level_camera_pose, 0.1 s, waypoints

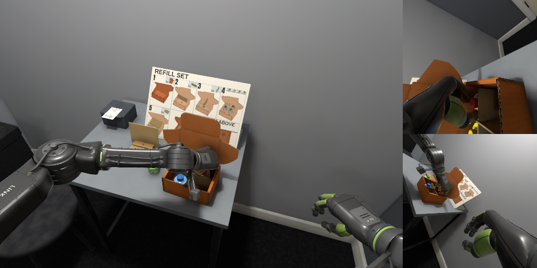R 310 512 292, -2 92 40, -31 -38 87, 13, tips 15 33 125, 24 61 125, 6 61 126, -10 40 66, -21 39 60. L 30 640 545, -14 87 47, -94 4 -35, 16, tips 15 -25 124, 15 -69 125, 7 -43 73, -10 -40 64, -22 -40 56. Base. Camera 1506, 2 65 76, 100 -3 0
R578628323498592540469462587013t500500500i500500500m500500500r500500500l500500500 L508660386486587547406504465016t500500500i500500500m500500500r500500500l500500500 B500500500

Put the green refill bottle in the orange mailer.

R578628323498592540469462587014i500501500 L505653386488588546406505466024t500506501i500495500m500499501r500500502l500500503
